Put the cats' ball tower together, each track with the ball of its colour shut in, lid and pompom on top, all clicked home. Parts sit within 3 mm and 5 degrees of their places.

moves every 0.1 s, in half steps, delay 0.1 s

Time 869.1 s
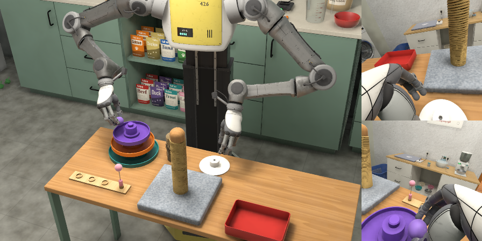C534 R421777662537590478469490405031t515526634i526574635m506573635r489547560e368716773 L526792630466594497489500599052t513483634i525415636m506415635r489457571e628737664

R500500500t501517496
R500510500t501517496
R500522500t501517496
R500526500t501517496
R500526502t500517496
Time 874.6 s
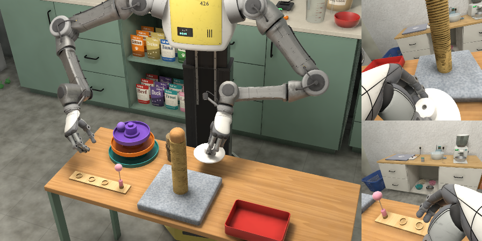C534 R394786632556580478463500407044t514520634i526581635m506581635r489544571e361711747 L513788625466594500500500600031t515473634i525427635m506427635r489456563e620740657

L420434477500522500500t502477493e438478429
L415442495500522500500t501477493r500499499e430486438
L411446516500522500500t501478494r500499499e423492446
L413454538500522500500t501478494e422498457
L418460551500524502500t501478494e421500465
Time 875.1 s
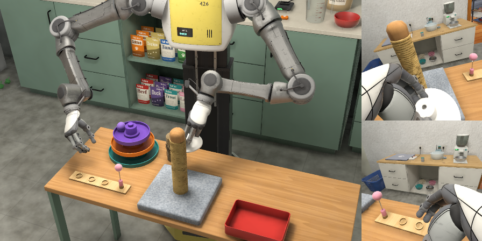C534 R394786632556580478463500407044t514520634i526581635m506581635r489544571e361711747 L490772624467594507520500598030t515473634i525426635m506427635r489454560e602735640

L419468561500524502500t501478494e419504473
L419472563500524502500t501478494e416504477
L419476563500522500500t501478494e412504481
L417482563500522500500t501478494e408504486
L415486560500522502500t501478494e407502492
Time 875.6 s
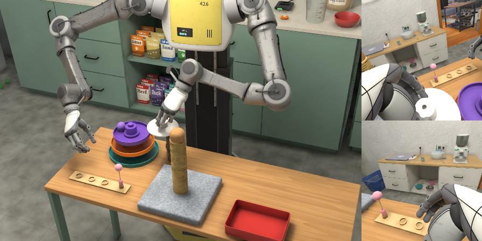C534 R394786632556580478463500407044t514520634i526581635m506581635r489544571e361711747 L465765642470594514542500591030t515473634i525426635m506427635r489454560e574737632

L410492556500520502500t501478494e407500496
L408496550500518502500t501478493e406496502
L410500546500518500500t500478493e410496508
L419508537500514500500t500478494e423498511
L434514528500510502500t500478494e439500513
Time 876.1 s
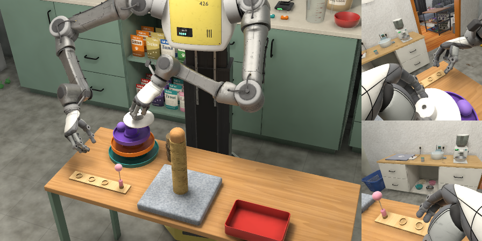C534 R394786632556580478463500407044t514520634i526581635m506581635r489544571e361711747 L440765655473594519557500582030t515473634i525426635m506427635r489454560e549736633

L461516515500506502500t500478494
L486516505t500478494
L500510500t500478494
L504502500500500502500t500478494
Lt500478494
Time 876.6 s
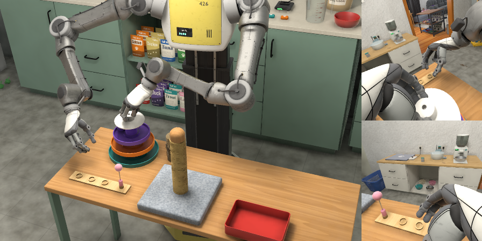C534 R394786632556580478463500407044t514520634i526581635m506581635r489544571e361711747 L434768657473594520560500580031t515473634i525426635m506427635r489454560e545737634

Lt500478494
R502498502 Lt500478494
L504502500496500500500t500478494
L506506499494500501500t500478494
L504510500496500500500t499478494
L502514500498500500500t499478494
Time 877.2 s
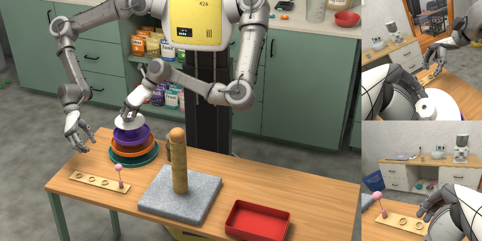C534 R394786632556580478463500407044t514520634i526581635m506581635r489544571e361711747 L435769657473595518560502580031t515473634i525426635m506427635r489454560e545737635

L502518502t499478494
L502518502t499478494
Lt499478494
Lt499478494
Lt499478494
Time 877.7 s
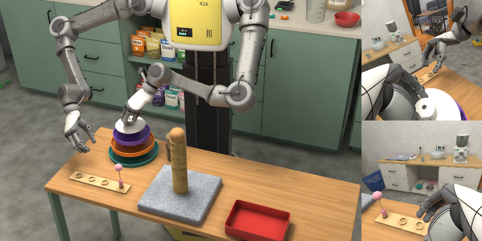C534 R394786632556580478463500407044t514520634i526581635m506581635r489544571e361711747 L435774656473595517560503580031t515473634i525427635m506427635r489454560e546739636

Lt499478494m500510497
L502500502t500473491i499514496m500513495
L502508502t502460483i498521493m500519492r500500501
L502516502t502458482i497522493m500520492
L502520502t503457481i497523492m499521491e500502502
L500524500t503458482r500500499
L500526500t505457482m498522491
